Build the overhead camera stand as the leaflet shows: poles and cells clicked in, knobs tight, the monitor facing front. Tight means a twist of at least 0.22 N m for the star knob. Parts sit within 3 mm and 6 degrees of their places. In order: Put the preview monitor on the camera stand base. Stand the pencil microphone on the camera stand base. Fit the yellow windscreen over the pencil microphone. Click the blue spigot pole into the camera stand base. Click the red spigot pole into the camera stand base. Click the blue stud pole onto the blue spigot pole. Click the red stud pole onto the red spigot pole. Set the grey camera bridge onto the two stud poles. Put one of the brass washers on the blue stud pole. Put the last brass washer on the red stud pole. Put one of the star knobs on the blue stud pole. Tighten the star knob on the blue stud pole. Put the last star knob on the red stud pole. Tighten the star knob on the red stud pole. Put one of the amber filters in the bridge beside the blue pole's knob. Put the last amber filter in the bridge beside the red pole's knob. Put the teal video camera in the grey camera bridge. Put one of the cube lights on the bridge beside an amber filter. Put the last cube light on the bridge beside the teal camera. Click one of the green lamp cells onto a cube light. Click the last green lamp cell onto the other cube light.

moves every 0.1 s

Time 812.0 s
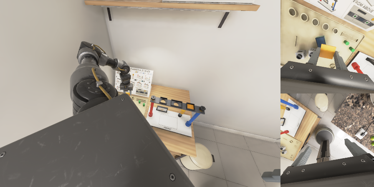C549 R585579238500600500554500416110e617499185 L472671398500600500600500490045e431562375 E558549

L550468503500503500500e524497510
L549467498500503500500e526495510
L548466494500503500500
L546467488500503500500
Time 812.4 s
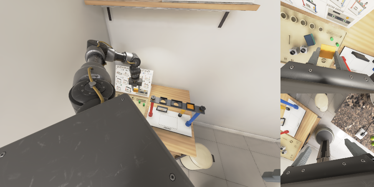C549 R585579238500600500554500416110e617499185 L492657398501600500599500486045e441560378 E558549

L545467483500503501500
R500500499 L543468478500503501500
L541468473499503500500e531486507
Re500499501 L539469469499503500500e532477506
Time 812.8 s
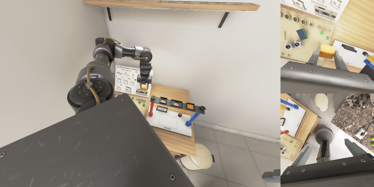C549 R585579238500600500554500416110e617500185 L510644390500600500598500482045e453557382 E558549

L537469466500503500500e534471504
L535470464500503500500e535469502
R500499499 L534469462499503500500e538465499
L533470462e539462496
